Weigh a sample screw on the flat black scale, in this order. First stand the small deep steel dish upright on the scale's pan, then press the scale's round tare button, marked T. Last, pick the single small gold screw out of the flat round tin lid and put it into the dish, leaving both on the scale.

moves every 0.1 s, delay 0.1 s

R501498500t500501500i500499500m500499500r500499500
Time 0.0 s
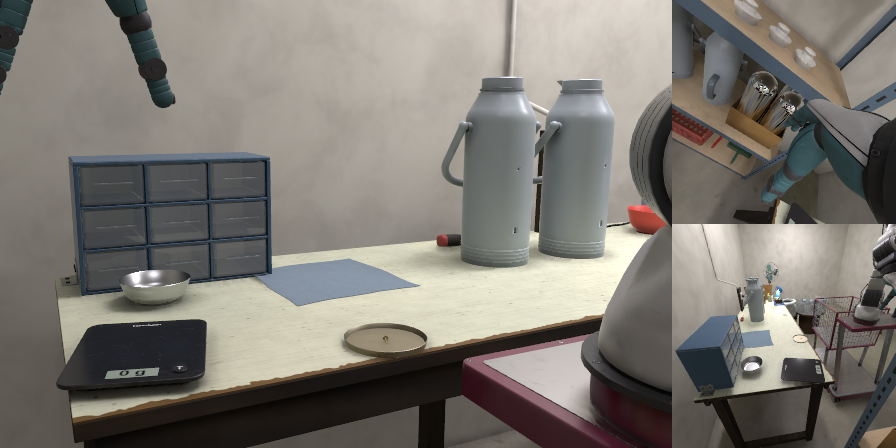C510 R454498367500600500410500457096t515488623i521606624m504606625r487607622e558402356

R501500505t500512501i500488501m500488500r500488500
R500503514500501501500t500511501i500486501
R499505524500503502500t500514501i500487501m500488500r500489500
R499507533500504503500t500513500i500488500m500488500r500488500
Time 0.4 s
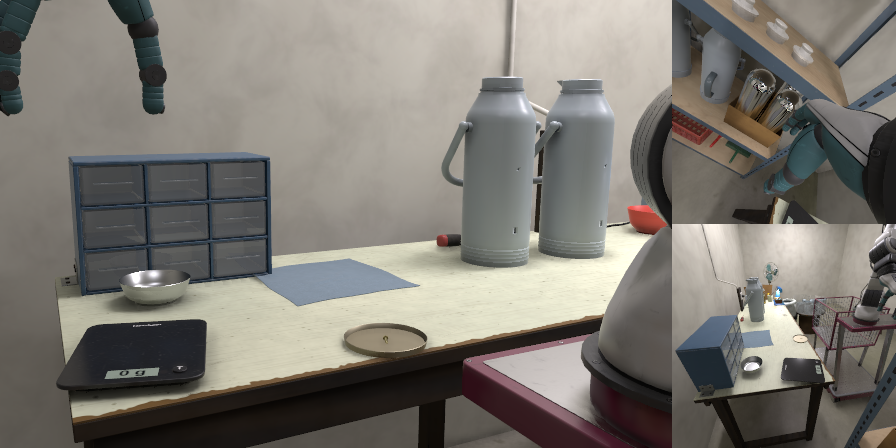C510 R454499371499600500409499458081t515499624i521593625m504595625r488596622e557402357

R498510542500506504500t500512500i500489500m500488500r500488500
R497511547500507504500t500512500i500490500m500488500r500488500
R498512550500508505500t500511500i500489500m500488500r500488500
R498513552500509506500t500510500i500493500m500489500r500489500
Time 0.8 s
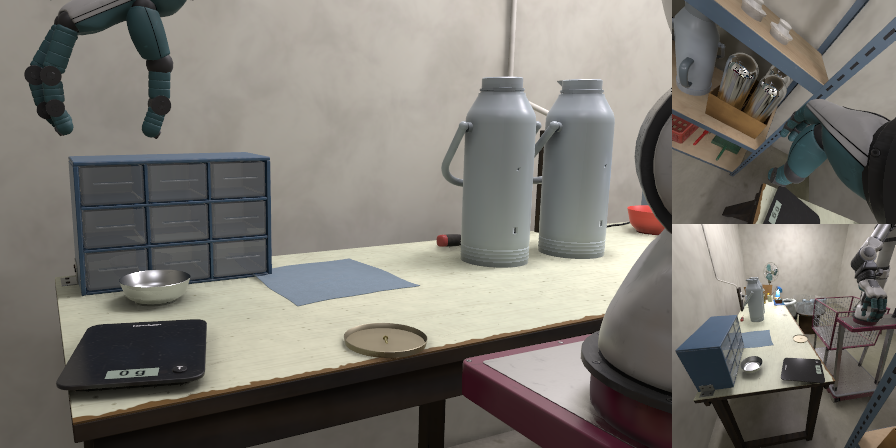C510 R452504390494600500406494467052t515513625i521580626m504581625r488581622e551403361

R497513550500509505500t500507500i500494500m500495500r500495500
R497513552500509505500t500502500i500496500m500496500r500496500
R497512551500509506500t500499500i500498500m500499500
R498512551500510506500t500504499i500496499m500497499
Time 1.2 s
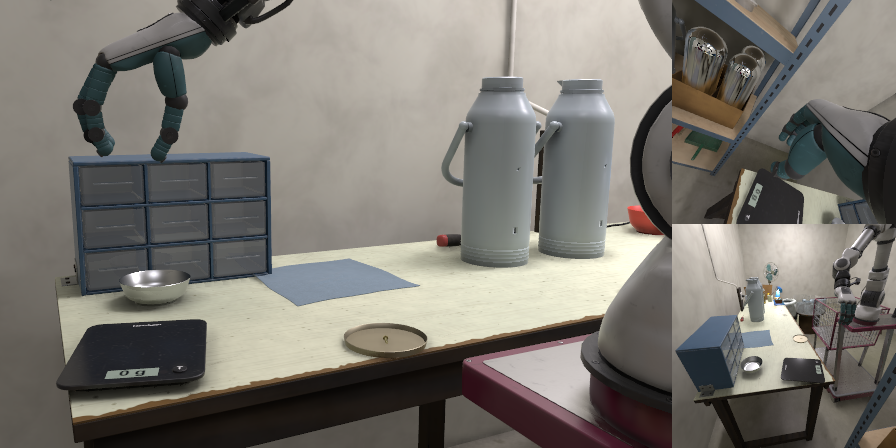C510 R449511413486599500403486480036t515521625i521572626m504572625r488573622e541406370

R497512551500510506500t500502500i500500499m500499500
R497513551501509506500
R497513551501509506500i500502500
R498512551500509505500
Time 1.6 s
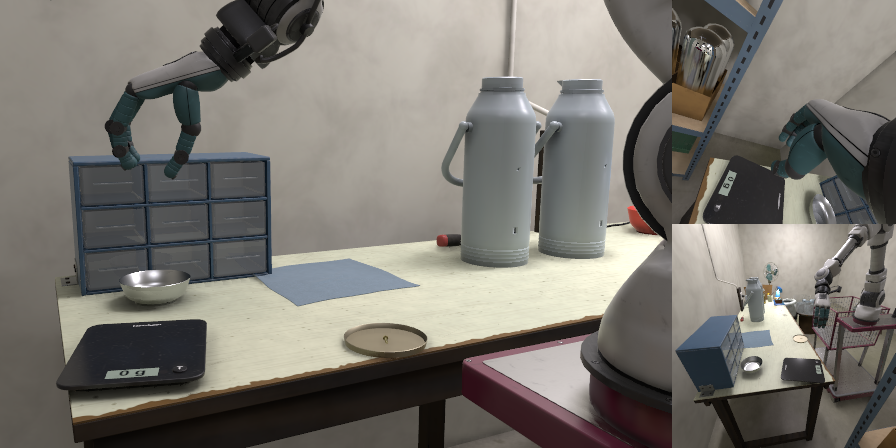C510 R447517436478597503403478494034t515523624i521571625m504571625r488572622e533411381

R498512551500509505500
R497512550500509506500
R497513550500509506500
R497513551500510506500e489522533
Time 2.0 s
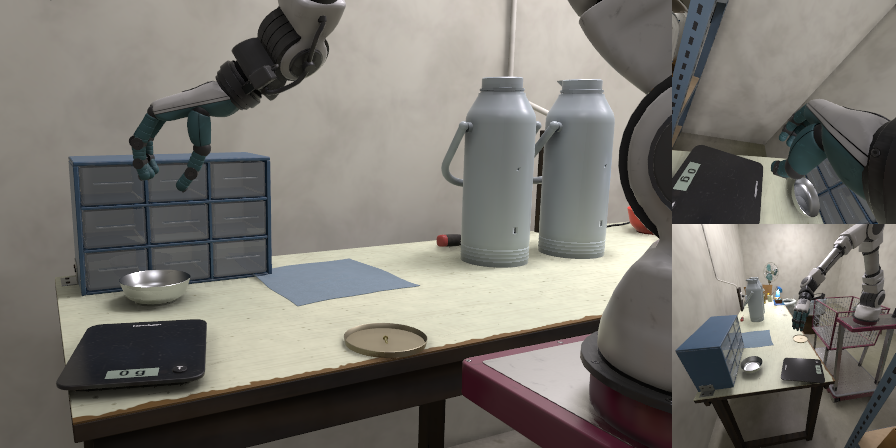C510 R445523459471595505405470507034t515523625i521572625m504571625r488571622e526419394

R497512550501510506500
R497513550501509506500
R497515549500508505500
R497517550500508505500
